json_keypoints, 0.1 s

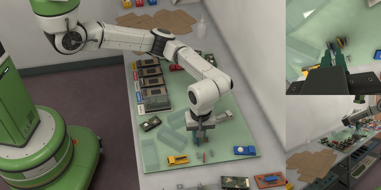R 777 -62 48, 0 0 -100, 96 28 0, 14. Base. Camera 802 -723 935, -22 67 -71, 97 23 -8
{"arm": {"points": [776.5, -62.6, 168.1, 760.2, -67.3, 48.1, 793.1, -57.7, 48.1]}, "base": [0.0, 0.0, 0.000]}

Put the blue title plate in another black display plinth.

{"arm": {"points": [775.1, -61.9, 164.7, 759.0, -66.7, 44.7, 791.9, -57.1, 44.8]}}
